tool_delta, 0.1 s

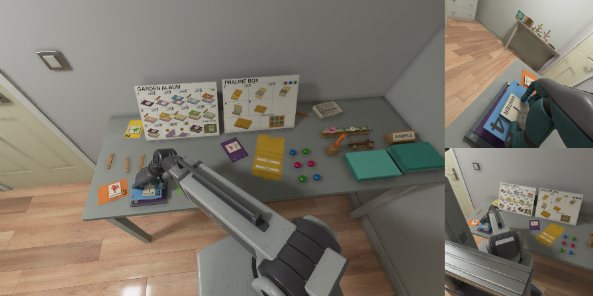R -314 819 354, 1 100 -4, -99 0 -11, 21, tips 16 19 107, 17 76 105, 7 33 70, -8 29 64, -17 31 56. Base. Camera 864, 0 82 57, 100 0 0

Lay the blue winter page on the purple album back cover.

R501500501500500500485t501509498i501490497m500500500r500500499l501500501 B500500500
